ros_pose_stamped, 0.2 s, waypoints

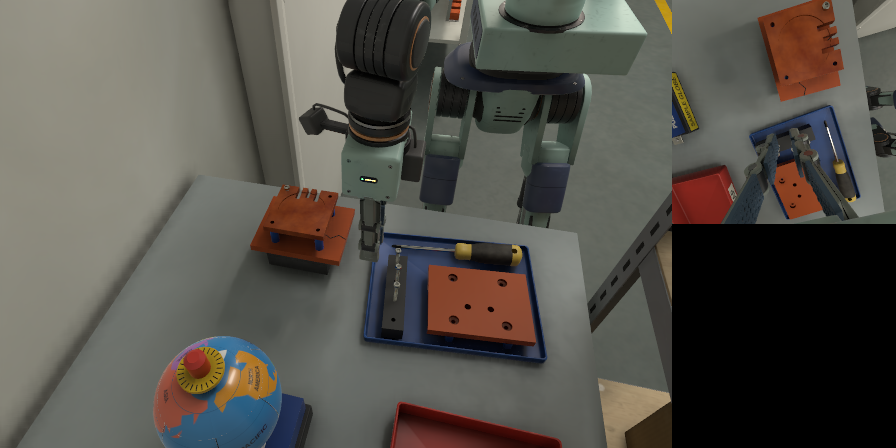R 521 -262 125, 1 -1 -100, -99 10 -1, 21. Base. Camera 902 -241 589, -65 -12 -75, -15 99 -3
pose: {position: {x: 0.5209, y: -0.2621, z: 0.1247}, orientation: {x: -0.670, y: 0.743, z: -0.006, w: 0.001}}
gripper: {position: 0.0206}
base: {forward: 0.0000, left: 0.0000, turn_left: 0.000}

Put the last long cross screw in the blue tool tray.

pose: {position: {x: 0.4858, y: -0.3063, z: 0.1399}, orientation: {x: -0.672, y: 0.741, z: -0.004, w: -0.002}}
base: {forward: -0.0004, left: -0.0001, turn_left: 0.000}
